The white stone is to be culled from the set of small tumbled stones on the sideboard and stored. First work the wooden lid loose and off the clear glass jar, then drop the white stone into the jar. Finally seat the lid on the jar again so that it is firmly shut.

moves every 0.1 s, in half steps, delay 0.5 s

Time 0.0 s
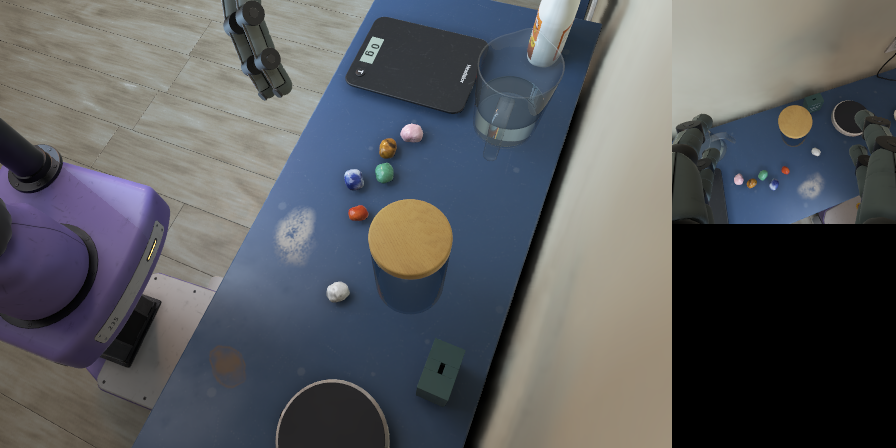C564 R488578335552573455433502426126t518426647i518574647m482574647r482426647e384531321

hold
R500502500
R500512500e500512500
R500524500e500526500
R500534500e500536500
R500542500e500540500
R500550500e500542500
R500550500e500542500
R500542500e500540500
R500538500e500538500
R499536498e500538500
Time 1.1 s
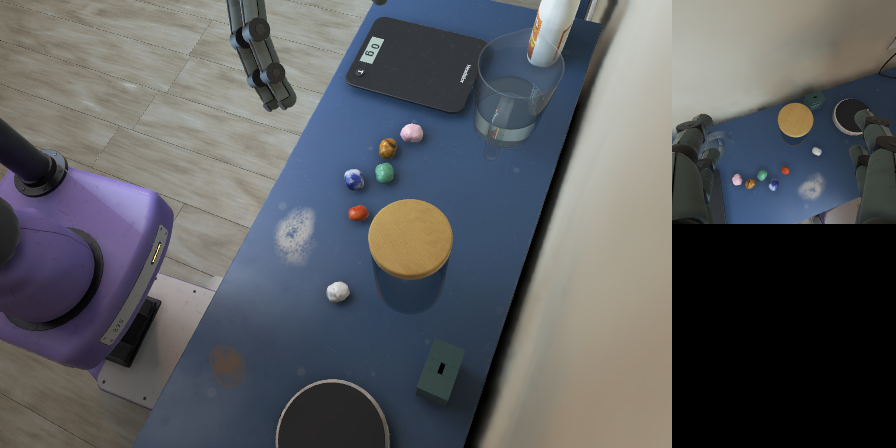C564 R488583335552573455433502426126t518426647i518574647m482574647r482426647e384536321

R499538498e500540500
R498540501e500540500
R498536501e500540500
R500536500e500540500
R500538500e500540500
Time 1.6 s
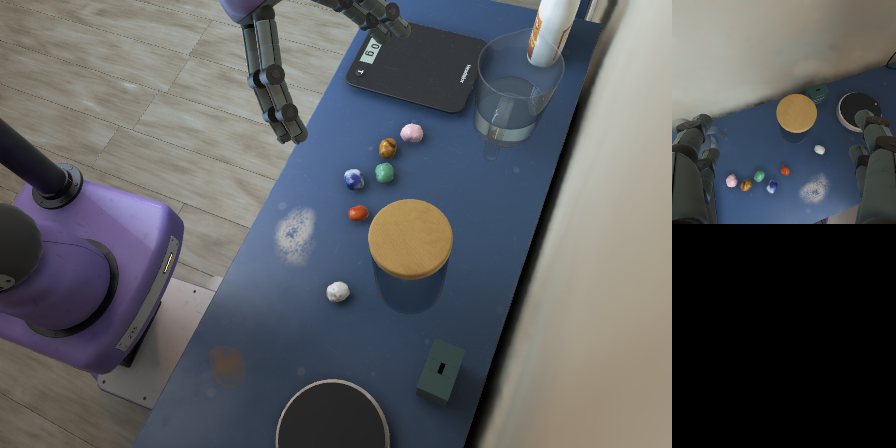C564 R488596335552573455433502426126t518426647i518574647m482574647r482426647e384547321

R500540500e500540500
R500540500e500540500
R500538500e500540500
R500538500e500540500
R500538500e500540500
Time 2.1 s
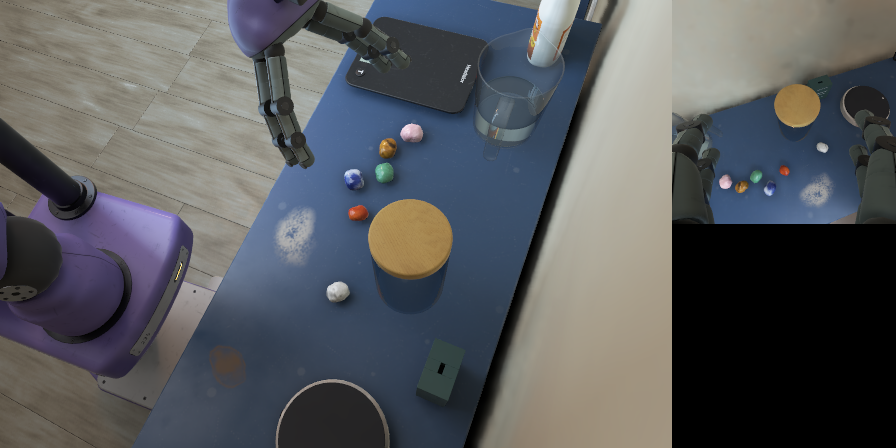C564 R488607335552573455433502426126t518426647i518574647m482574647r482426647e384558321

R500532500e500540500
R500520500e500532500
Re500516500
hold
hold
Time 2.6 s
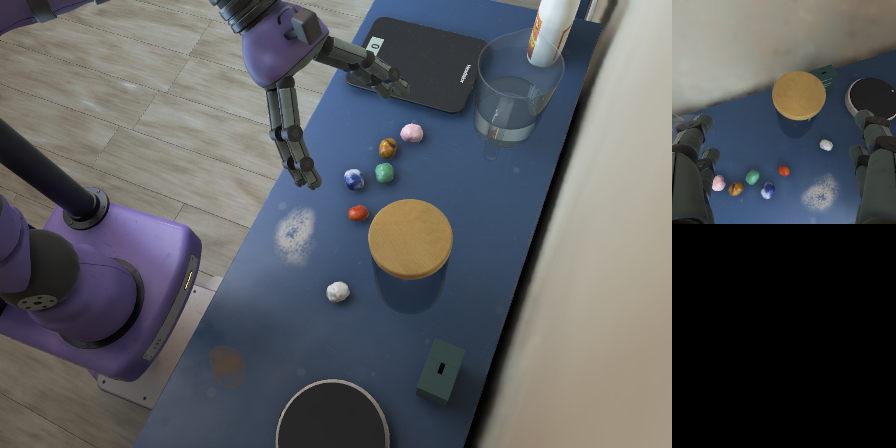C564 R488618335552573455433502426126t518426647i518574647m482574647r482426647e384570321

hold
hold
R509502487500494500500t500505500i500495500m500495500r500505500
R519500471501488502500
R530498454502484503500t500504500i500496500m500496500r500504500
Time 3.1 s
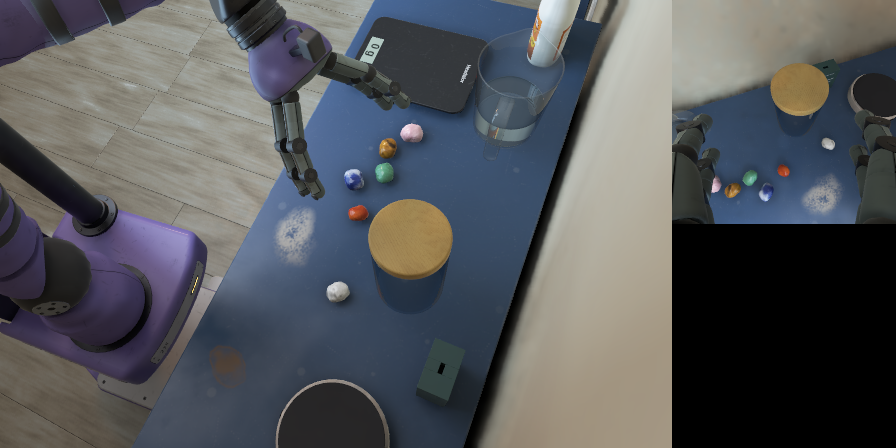C564 R488623335552573455433502426126t518426647i518574647m482574647r482426647e384576321

R541500445500478504500t500503500i500496500m500496500r500504500
R545502440500472504500t500503500
R543502437500470504500i500499500m500499500r500501500
R536502441502474503500t500507502i500488502m500488502r500512502
R533508455501480502500t500500499i500499500m500499500r500501500
R527514471501486502500t500505501i500491501m500491501r500509501
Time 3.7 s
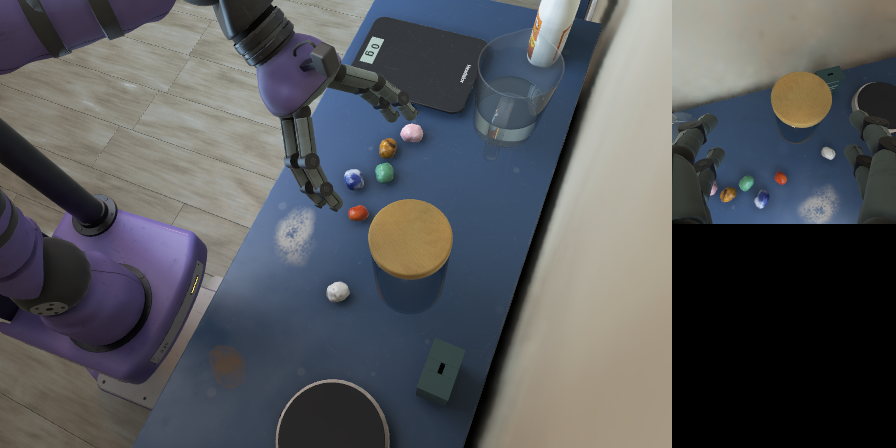C564 R492623330554574460439501421121t518431647i518569647m482569647r482431647e383576320

R519516481501490502500t500498499i500505499m500505499r500495499
R509510492i500505499m500505499r500495499
R501502497t500497499
R501500497
R500500496
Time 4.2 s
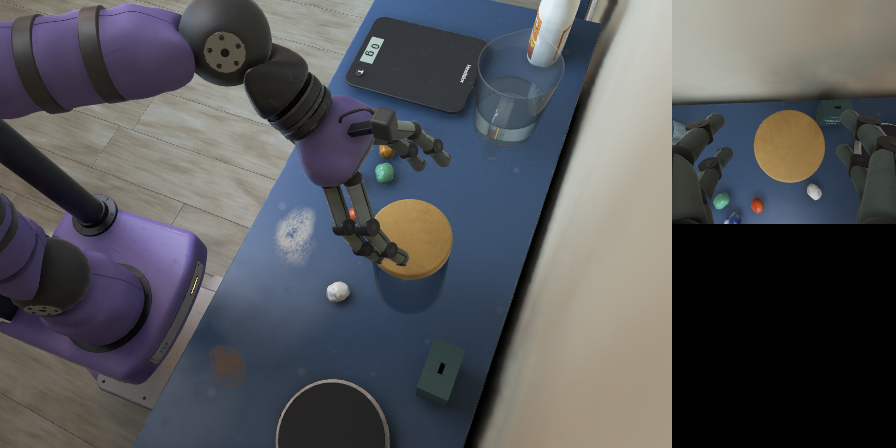C564 R504624314559577474459500409107t518437648i518560648m482560648r482440648e385576316

R500502496i500500499m500500499r500500499
R499514498
R499528498
R499540498t500501500
R499546498
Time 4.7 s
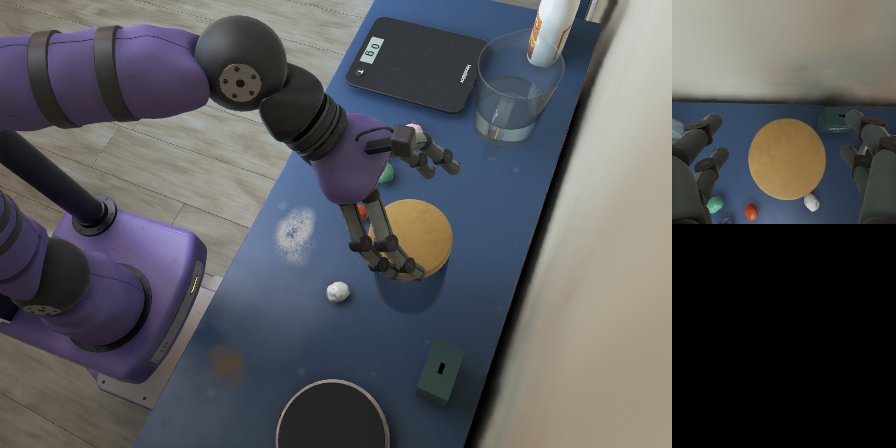C564 R506627312559577477463500407113t518435647i518565647m482565647r482435647e387576316

R498540501
R498526501
R498514501
R498504501
hold
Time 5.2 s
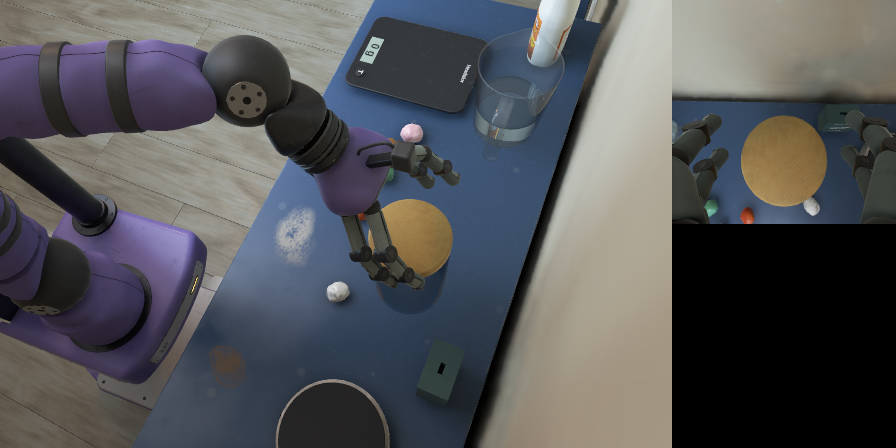C564 R506632311559577477463500407113t518435647i518565646m482565646r482435646e387576316

hold
hold
Rt500503500i500496500m500496500r500504500
Rt500508500i500491500m500491500r500509500
Rt500511500i500487500m500487500r500513500
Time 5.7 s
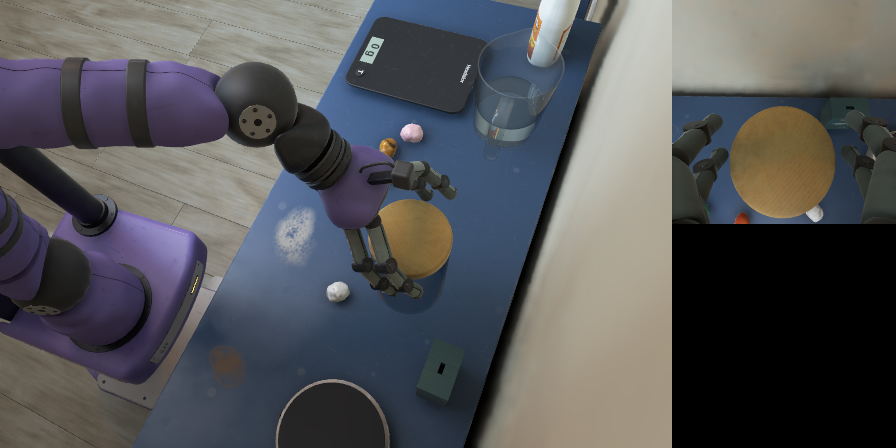C564 R506639311559577477463500407113t518436647i518565646m482565646r482435646e387577316

Rt500509500i500487500m500487500r500513500
Rt500506500i500494500m500494500r500500501
Rt500504500i500495500m500500501
Rt500505500
Rt500501501i500487500m500486501r500516501
Rt500512501i500471497m500467498r500534499
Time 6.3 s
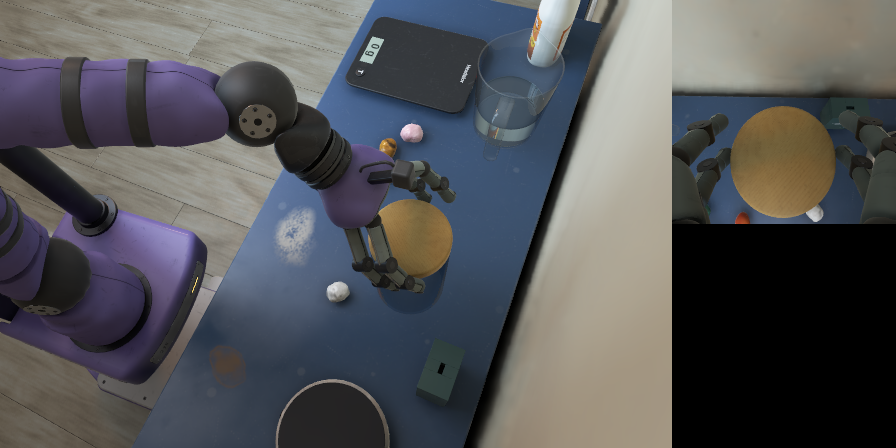C564 R506639311559577477463500407097t518443647i518556646m482556646r482443646e387577316

Rt500524498i500457490m500451491r500550492
Rt500526496i500462488m500447488r500554489
Rt500515497i500481493m500450489r500551490
Rt500482502i500537508m500491500r500512500
Rt500476502i500544510r500512499
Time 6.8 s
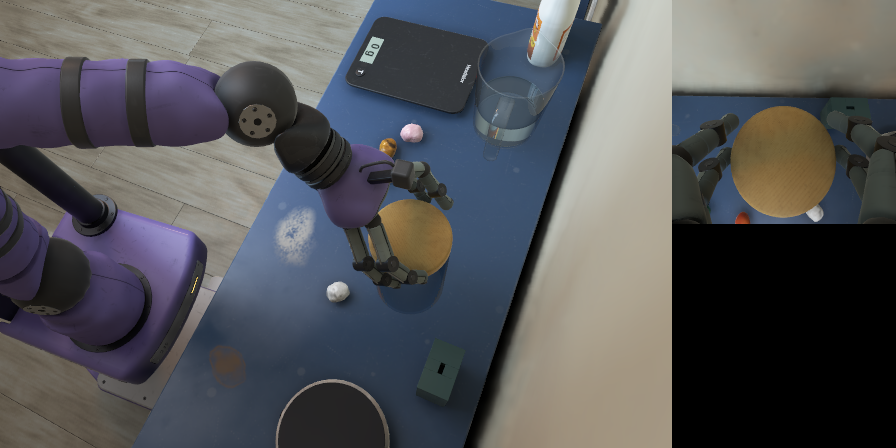C564 R506639311559577477463500407078t518451647i518546646m482554647r482443647e387577316

Rm500490499r500514499
Rm500488499r500516499
Rt500498500i500505500m500486500r500517500
Rm500484500r500518500
Rm500482500r500519500
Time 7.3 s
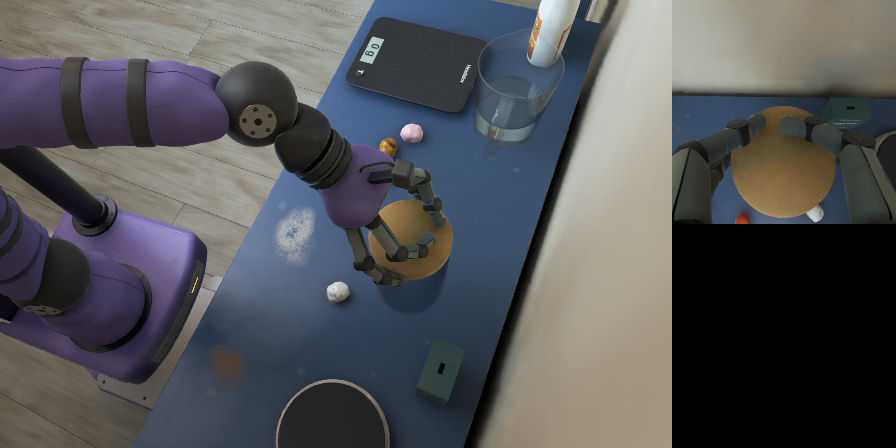C564 R506639311559577477463500407022t518472646i518511640m482553647r482445647e387577316

Rm500480500r500521500
Rm500479500r500522499
Rm500477500r500523499
Rm500476500r500525499
Rm500474500r500526499
Rm500473500r500527499
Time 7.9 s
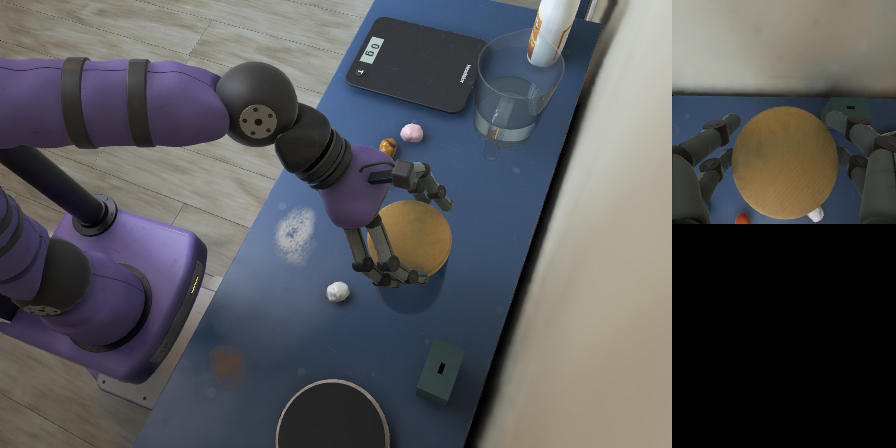C564 R506639311559577477463500407078t518453647i518547647m482555646r482446646e388577316

R498492501m500472499r500529499
R500472500m500470499r500530499
R500460500m500469498r500531498
R497476499m500467498r500533498
Rm500466498r500534498
R500500500m500465497r500535497
Rm500463497r500536497
Rm500462496r500538496
Rm500461496r500539496
Rm500460495r500540495
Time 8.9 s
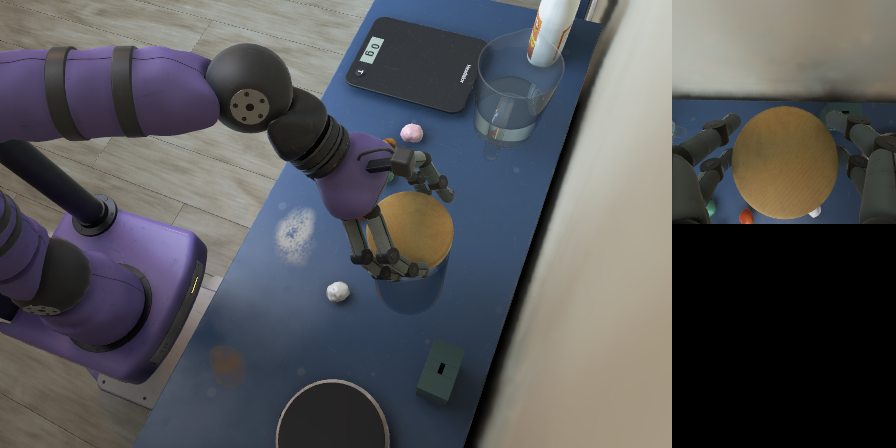C564 R506633311559577477463500407078t518453647i518547647m482555646r482446646e387576316

Rm500458495r500541495
Rm500457494r500542494
Rm500456494r500543494
Rm500455493r500545493
Rm500454493r500546493
Rm500453493
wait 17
R504492514500498500500
R512486530500496500500
R522490553500494500500
R527496568500492500500
R532498579500492500500
R534500587500490500500
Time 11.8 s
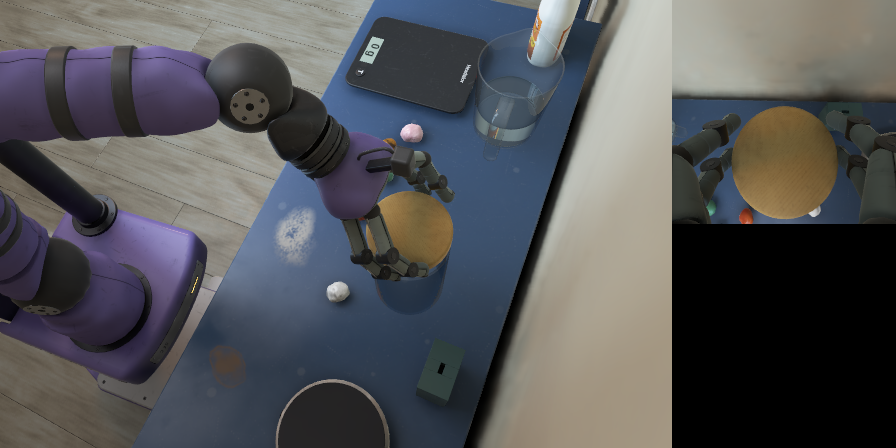C564 R506633311559577477463500407078t518453647i518547647m482554646r482446646e387576316

R536512589500488500500
R531526582500488500500
R524552563499490498500
R516576544499490498500
R511590528502488499500
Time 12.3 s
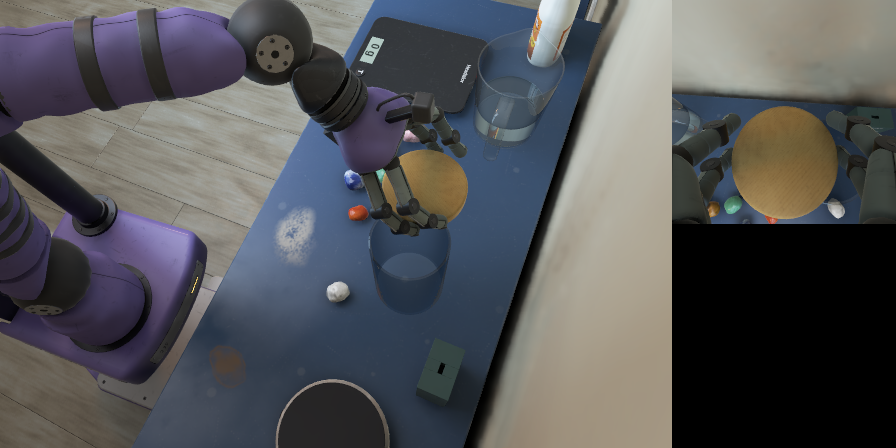C564 R512631326560577480469500405078t518453647i518547647m482554646r482446646e394578318

R507594519502488499500e520510513
R506594513500490500500
R504590514500492500500
R502580506
R499568503
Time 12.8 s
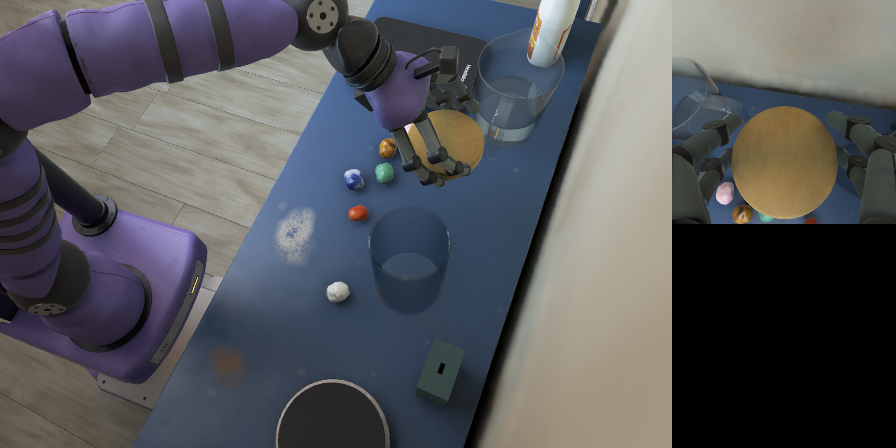C564 R520643346562577486479499402078t518453647i518547647m482554646r482446646e405582324

R500550500
R500534500
R498526501
R500520500
R500510500
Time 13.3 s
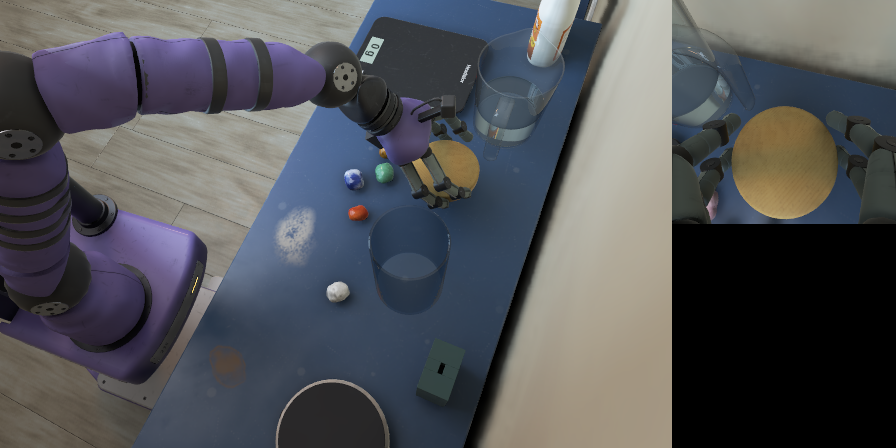C564 R522668350563577491487500401078t518453647i518547647m482554646r482446646e412586327

hold
hold
hold
hold
hold
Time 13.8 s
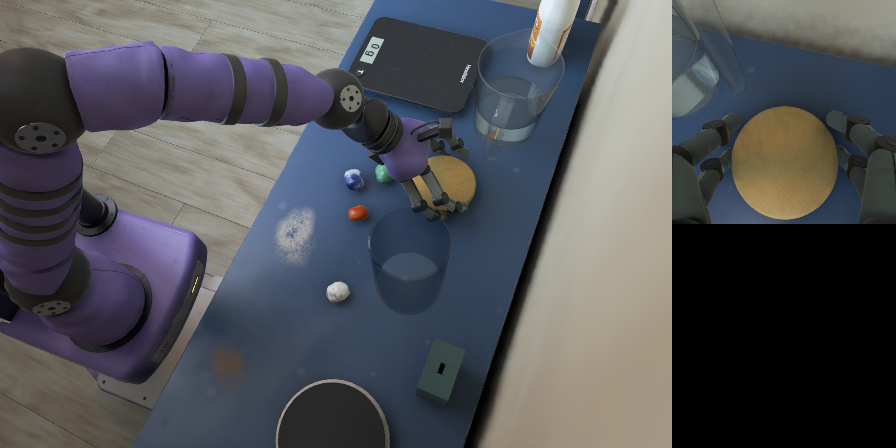C564 R522678351563577491487500401078t518453647i518547647m482554646r482446646e415588330

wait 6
Rt500490500i500509500m500476500r500524500
Rt500489500i500511500m500509500r500491500
Rt500490500i500511499m500510499r500490499
Rt500492500i500509499m500512498r500488498
Rt500493500i500507500m500509499r500491499
Rt500493500m500504501r500496501
Ri500504500
Rt500499500m500498501r500502501
hold
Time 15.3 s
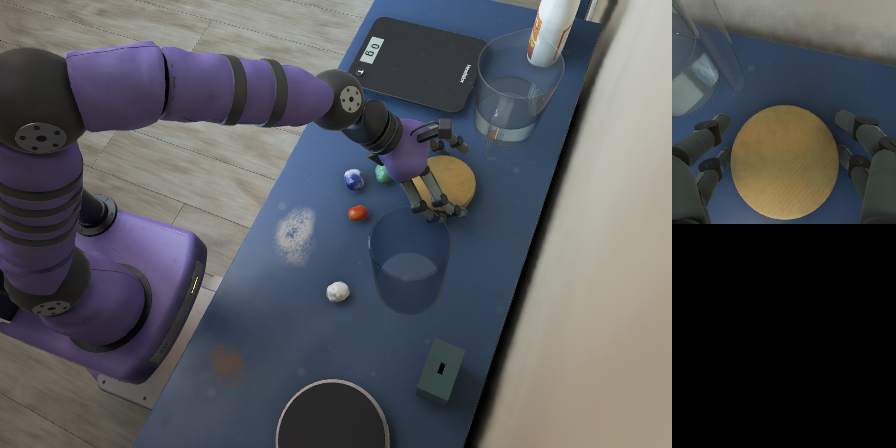C564 R522679350563577491487500401098t518443647i518557647m482559646r482441646e415588330

Ri500501500
hold
hold
R500482500
R497460499
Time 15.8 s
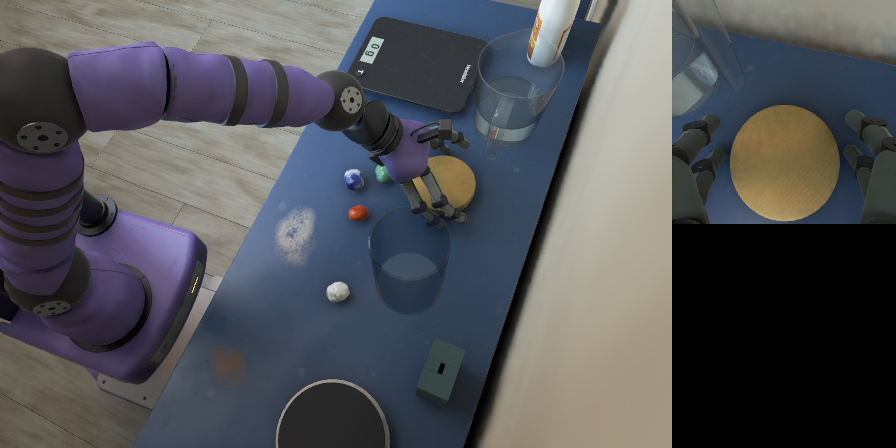C564 R522679351563577491487500401115t518434647i518565646m482566646r482434646e415588330

R483440499
R464436499
R432456501501500502500
R408484502
R396498500499500503500
R396502493
R403502472
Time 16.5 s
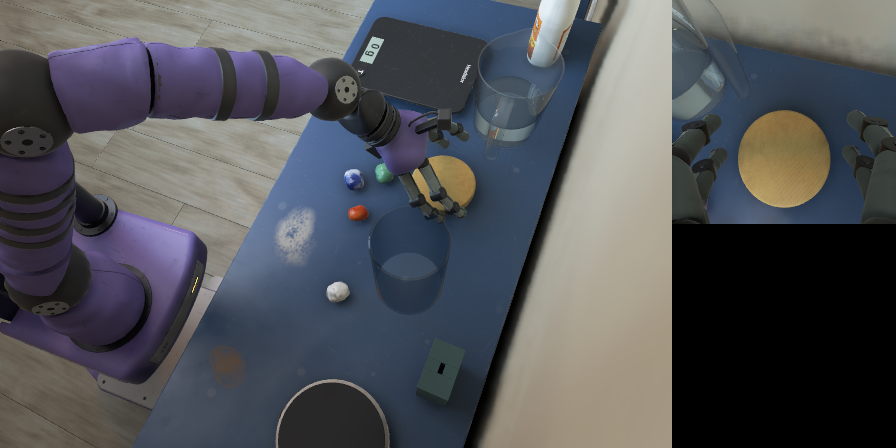C564 R520671350563577491486500401115t518434647i518566646m482566646r482434646e411586327

R416502447500502504500
R437502424
R458504408
R476504399500500504500
R489502398
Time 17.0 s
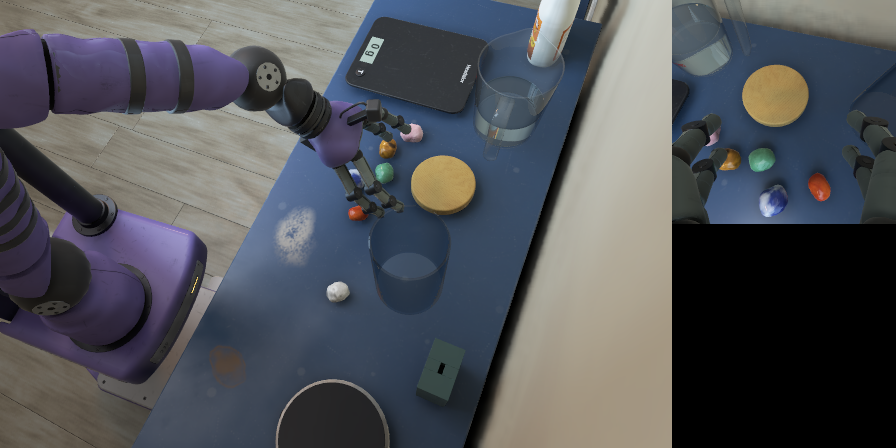C564 R496665350562578492487500401115t518434647i518566646m482566646r482434646e391578323

R497500407499502503500
R501500421
R503500441
R501500461
R501500480
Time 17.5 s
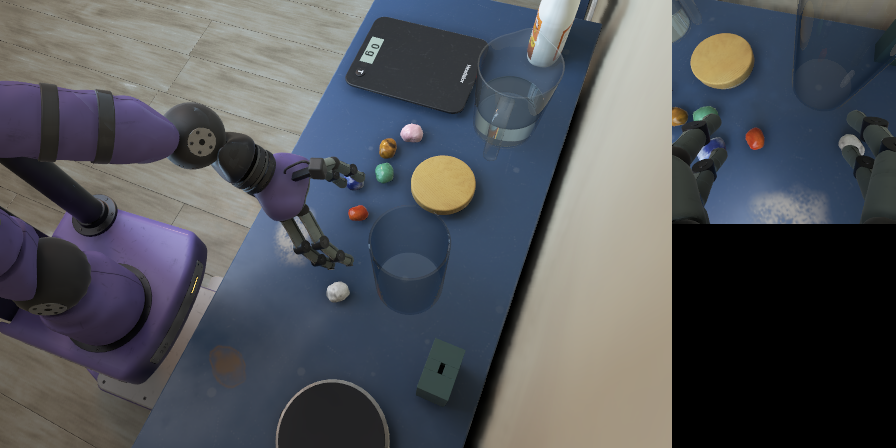C564 R480666329560579492486500401115t518434647i518566646m482566646r482434646e373575316

hold
hold
hold
R498502501500494500500t500502500i500497500m500496500r500504500e501500490
R498506501500488500500t500508500i500491500m500491500r500509500e501500483
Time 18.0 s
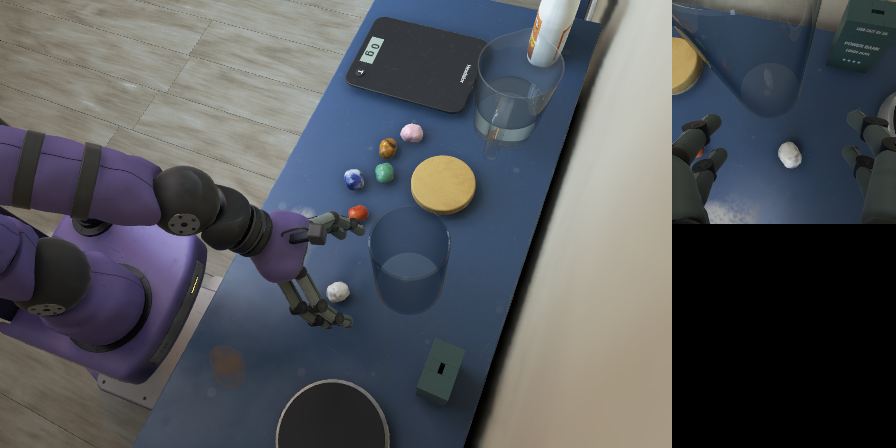C564 R480667309559580491485500401115t518434647i518566646m482566646r482434646e371575313

R499504503500486500500t500511500i500487500m500487500r500513500
R500504500500488500500t500509500i500488500m500487500r500513500
R500506500500488500500t500506500i500487500m500487500r500513500
R499506503500488500500t500505500i500487500m500487500r500513500
R498506501500488500500t500505500i500487500m500487500r500513500
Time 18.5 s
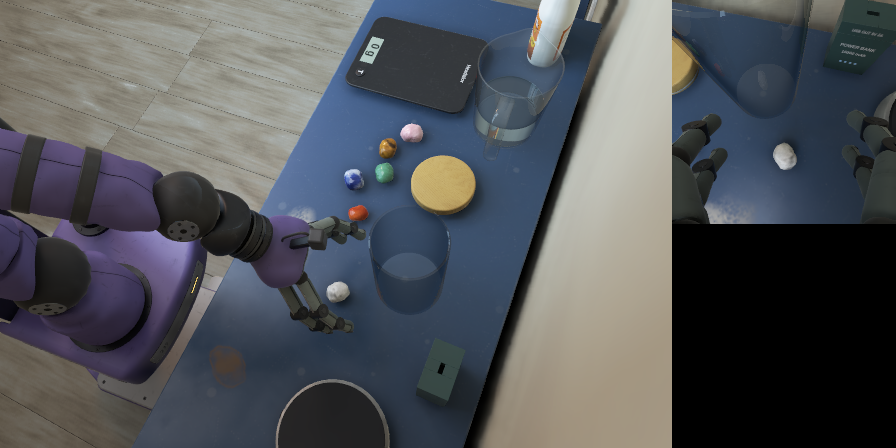C564 R480667308560580492487500401114t518435647i518565646m482565646r482435646e371575312

R499510498500482500500t500507500i500488500m500489500r500511500
R500512500500474500500t500509500i500495500m500495500r500505500
R501512502500474500500t500510500i500496500m500496500r500503500e509514428
R500510500500480500500t500509500e508514438
R500514500500488500500t500502500i500495500m500495500r500505500e510510463
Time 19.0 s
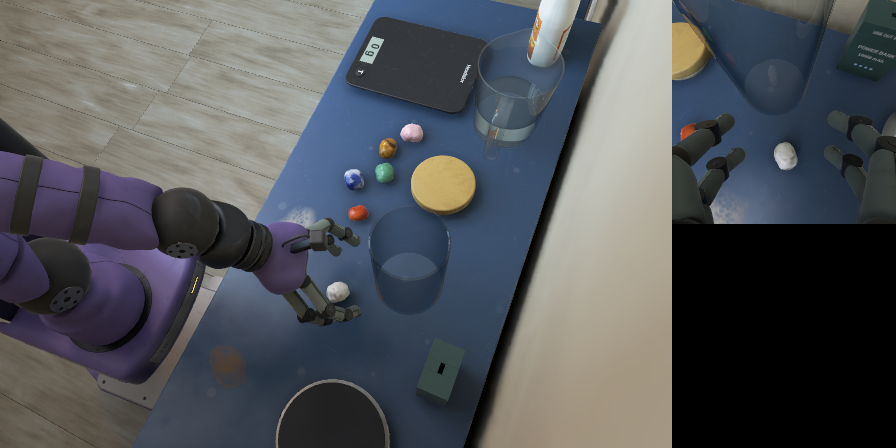C564 R480669309560580500499500400082t518448647i518546646m482546646r482454646e371575306

R498518501t500510498i500481496m500482496r500519496e511504488
R499520503t500503500i500500501m500501500r500500501e513502499
R498520501t500502500i500505501m500505501r500495501
R500522500
R500520500
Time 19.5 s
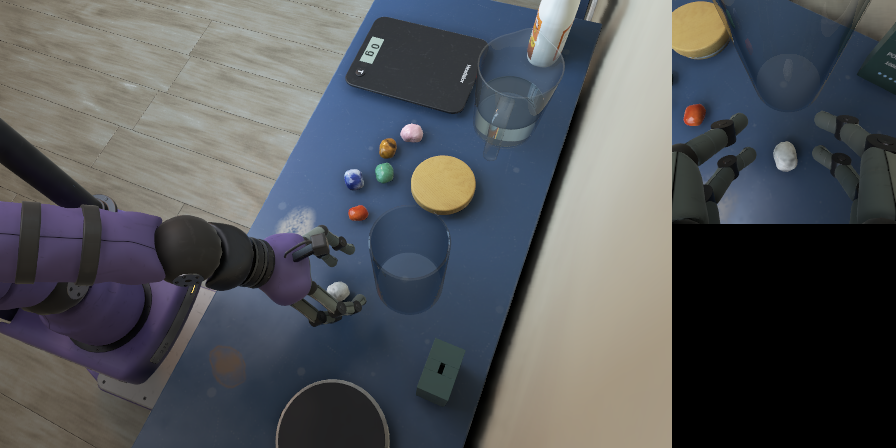C564 R480672310559580512520500402059t518461647i518536646m482535646r482464646e373578291

R500512500
hold
hold
Rm500495500r500505500
Rm500492502r500508502
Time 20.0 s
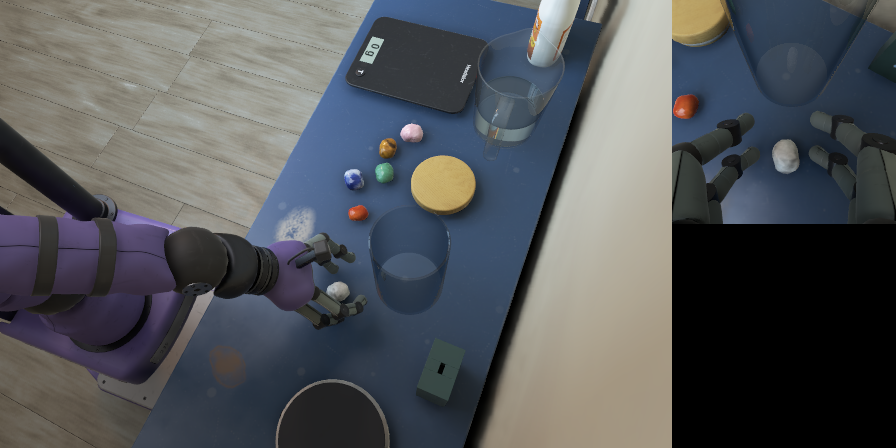C564 R480677310559580513521500402051t518466646i518533647m482533646r482467647e377578290

R500500500
Rm500493502r500507502
Rm500493502r500507502
Rm500493502r500507502
Rm500491501r500509501
Rm500491500r500509500
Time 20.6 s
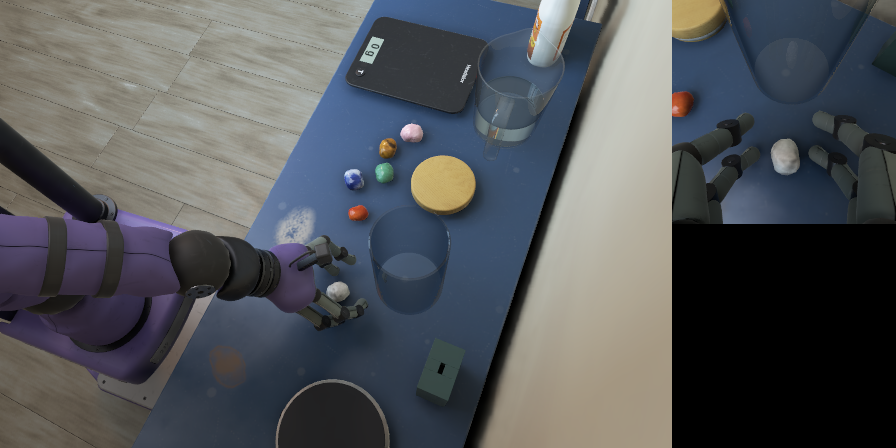C564 R480679310559580513521500402053t518465646i518534647m482531647r482469647e378578290

Rm500494500r500507500
hold
hold
hold
R500490500500504500500e492500503
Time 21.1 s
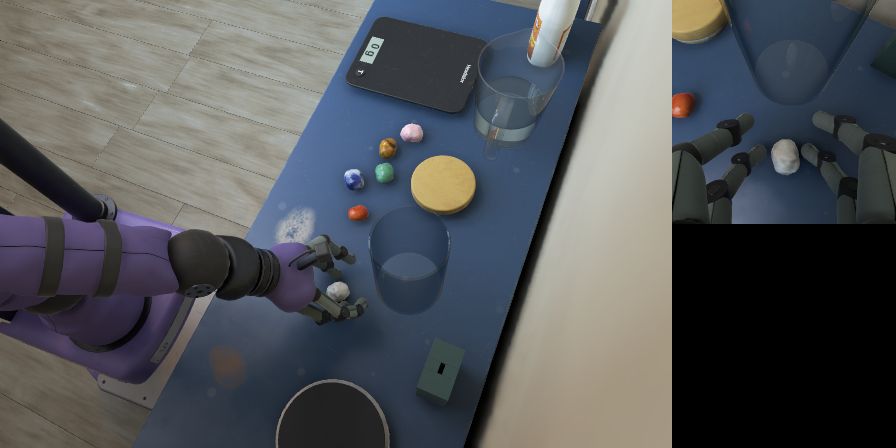C564 R480678310559580513521500402053t518465646i518534647m482524651r482474651e377578290

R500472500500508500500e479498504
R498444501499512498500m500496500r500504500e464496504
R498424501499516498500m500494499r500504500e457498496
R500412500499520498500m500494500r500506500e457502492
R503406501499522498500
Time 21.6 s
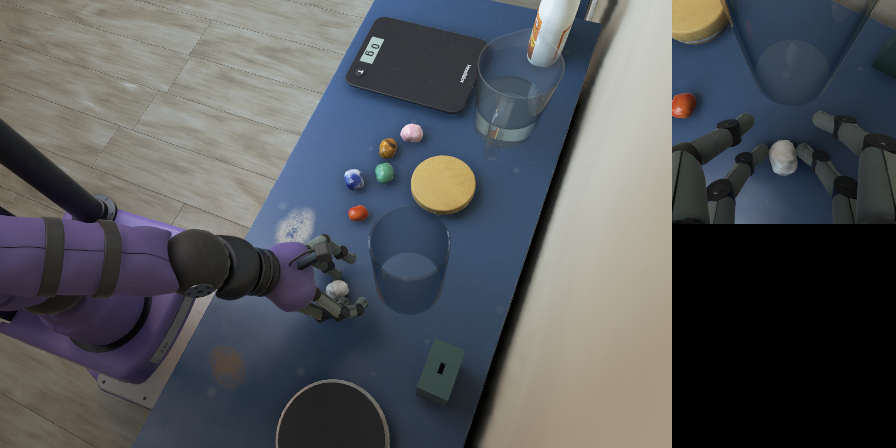C564 R480678310559580513521500402053t518465646i518534647m482520651r482478651e377579289

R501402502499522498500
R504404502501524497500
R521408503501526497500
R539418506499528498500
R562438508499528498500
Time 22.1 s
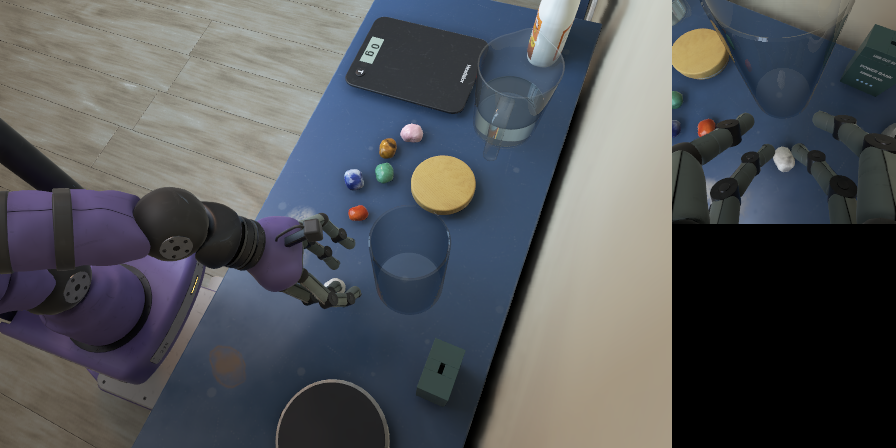C564 R480659310561579503506499400053t518465646i518534647m482515651r482483651e368578289

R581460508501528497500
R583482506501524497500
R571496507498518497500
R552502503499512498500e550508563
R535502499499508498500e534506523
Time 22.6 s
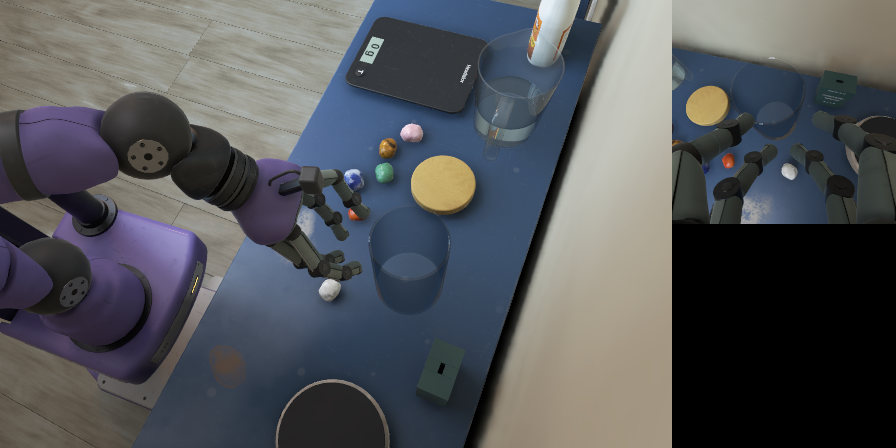C564 R486634310561578488481500402053t518465646i518535647m482514651r482485651e366577295

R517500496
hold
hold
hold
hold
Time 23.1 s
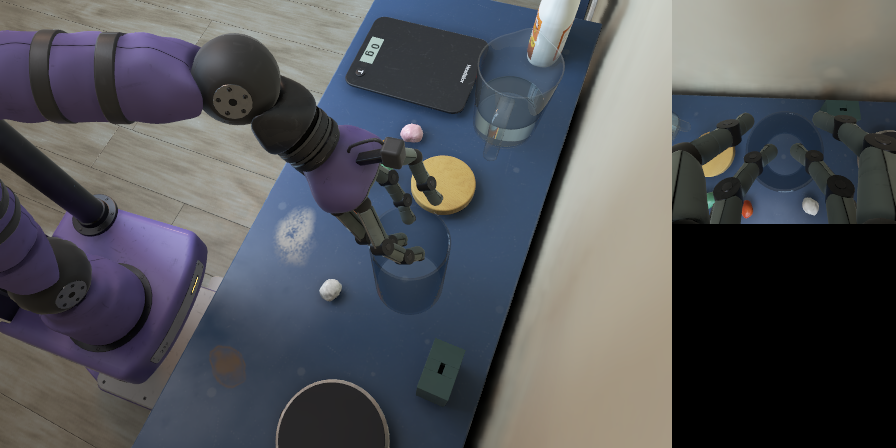C564 R505631312559578477464500407053t518465646i518534647m482514651r482485651e384576322

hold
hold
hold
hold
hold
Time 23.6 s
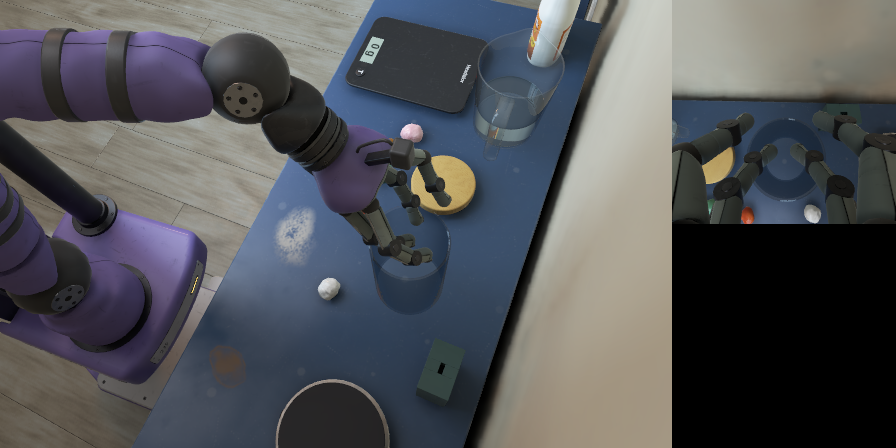C564 R506631312559577476463500407053t518465646i518535647m482514651r482485651e386577323

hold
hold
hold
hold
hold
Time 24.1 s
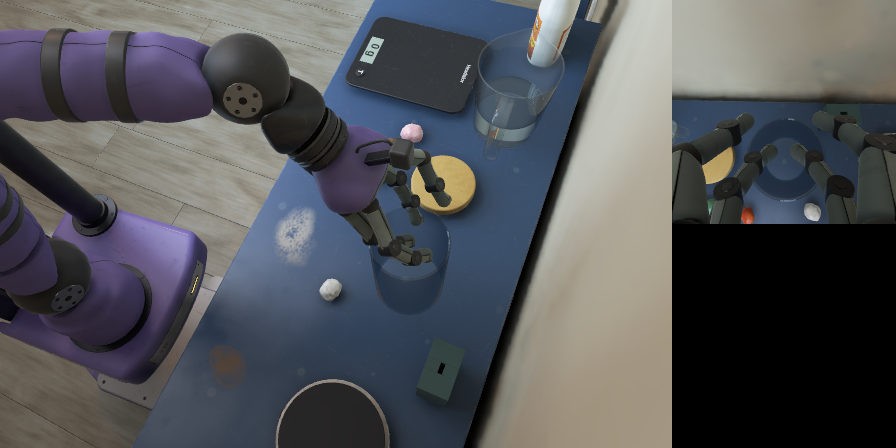C564 R506631312559577476463500407053t518465646i518535647m482514651r482485651e386577323

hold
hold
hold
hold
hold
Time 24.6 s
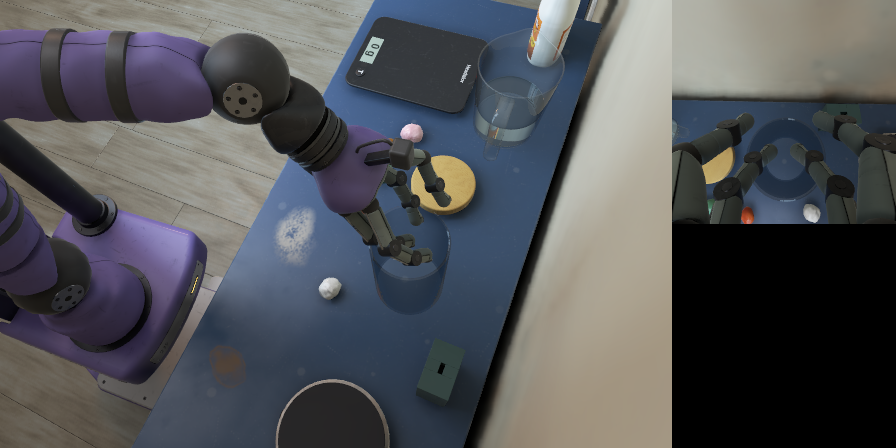C564 R506631312559577476463500407053t518465646i518535647m482514651r482485651e386577323

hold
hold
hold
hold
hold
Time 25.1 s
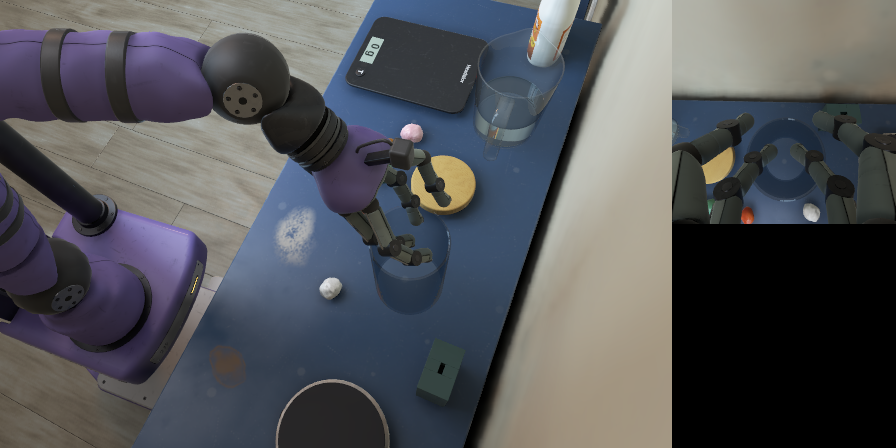C564 R506631312559577476463500407053t518465646i518535647m482514651r482485651e386577323

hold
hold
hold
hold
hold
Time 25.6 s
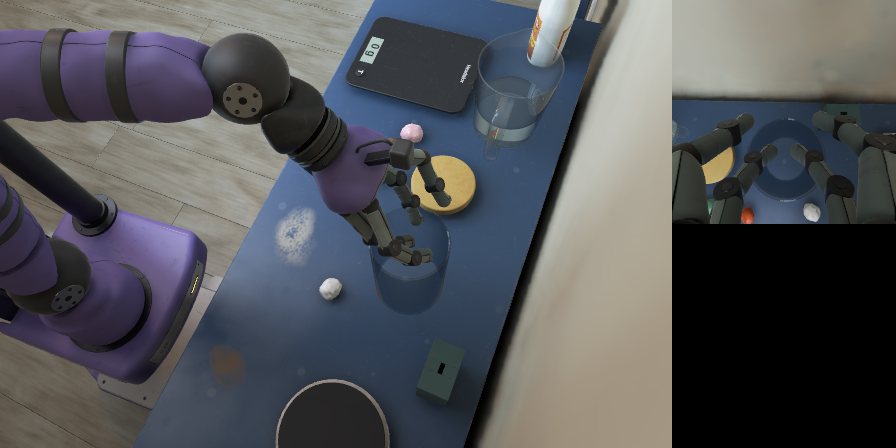C564 R506631312559577476463500407053t518465646i518535647m482514651r482485651e386577323

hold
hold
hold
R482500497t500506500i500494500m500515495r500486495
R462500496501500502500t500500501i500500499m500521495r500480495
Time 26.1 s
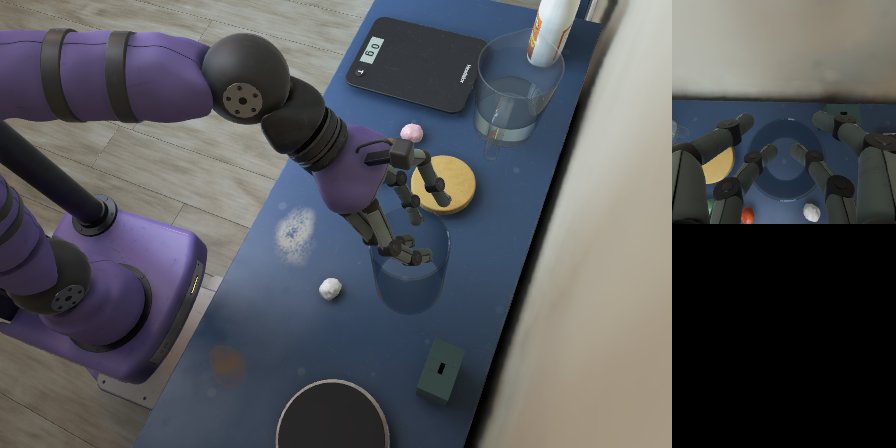C564 R506631312559577476463500407053t518465646i518535647m482514651r482485651e386577323

R438498497t500496500i500503500m500521496r500480496
R422502497501500502500i500505500r500487499
R410512493501500502500
R410530493502500503500
R427556494
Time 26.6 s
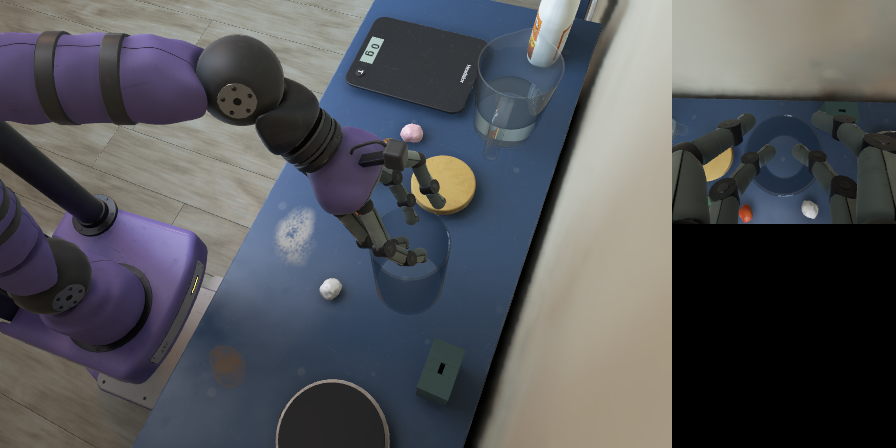C564 R503631311559577476463500407048t518468647i518532647m482519649r482480649e384576322

R450580496500500504500
R474594500
R491598501502500503500
R497590499
R499576498501500502500
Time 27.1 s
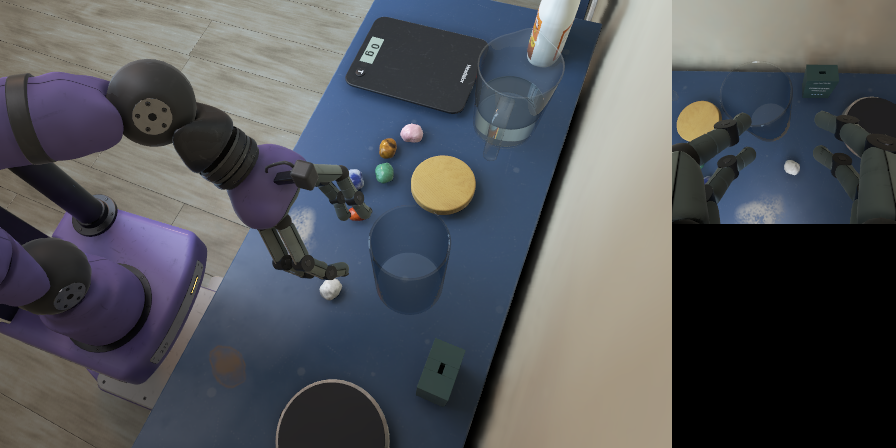C564 R481636310558578478464501407057t518463647i518536647m482536646r482463647e367575303

R500556500
R500536500501500502500
R499516498
R500504500
hold
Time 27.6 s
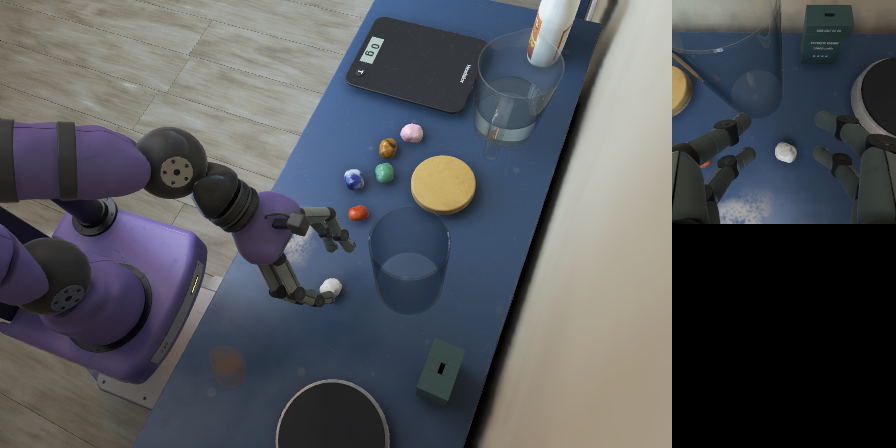C564 R476661310556580478463500407058t518463647i518536647m482537646r482463647e367575304

hold
R502512499
R502526499
R502536499
R501538497
R502532499
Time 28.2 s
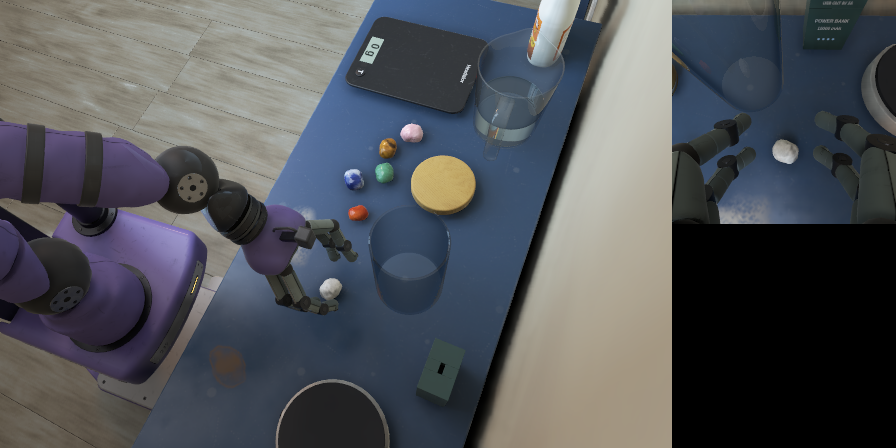C564 R476668310555580479464500407058t518463647i518536647m482537646r482463647e371575309

R500522500
R498512501
hold
hold
hold
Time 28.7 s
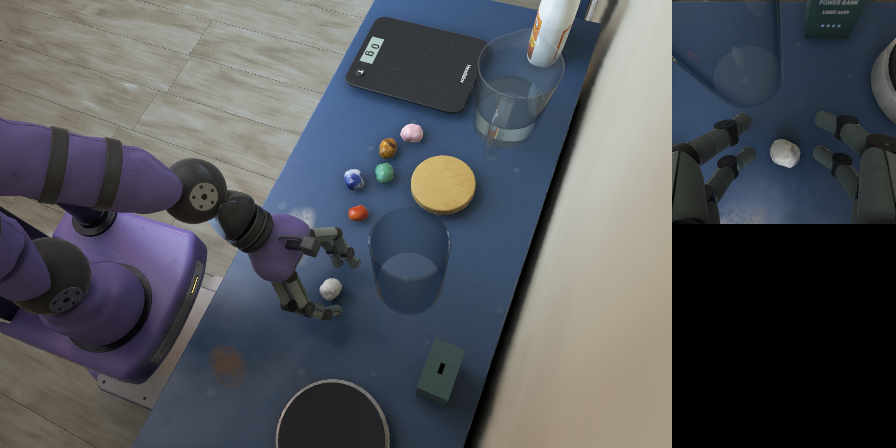C564 R476676309555580479464500407058t518463647i518536647m482537646r482463647e376575313

Rm500490501r500511501
Rm500493503r500508503
Rm500493502r500508502
Rm500493502r500507502
Rm500493502r500508502
Rm500493502r500508501
